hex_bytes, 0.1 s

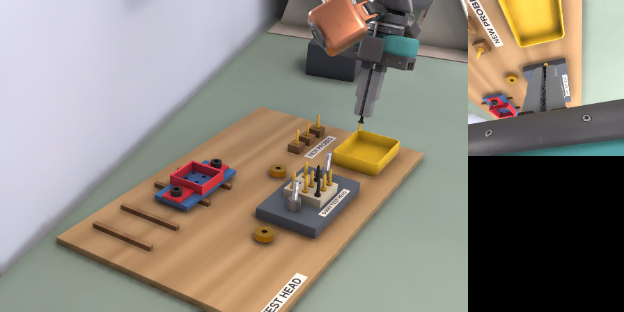R 227 451 1047, -15 96 -25, 85 0 -52, 3. Camera 575, 2 46 89, 100 -5 0

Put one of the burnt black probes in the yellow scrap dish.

87B8128B17FE7AE80EFFF
